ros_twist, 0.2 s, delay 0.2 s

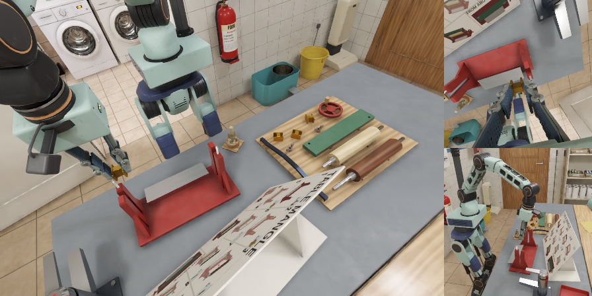R 493 -279 1077, -18 3 -98, -13 -99 -1, 24. Base. Camera 848 -196 1407, -60 27 -75, 52 85 -11

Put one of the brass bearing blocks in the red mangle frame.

twist: {linear: {x: -0.006, y: -0.023, z: -0.034}, angular: {x: 0.00, y: 0.00, z: 0.00}}
gripper: {position: 0.000}
cmd_vel: {linear: {x: 0.000, y: 0.000}, angular: {z: 0.00}}
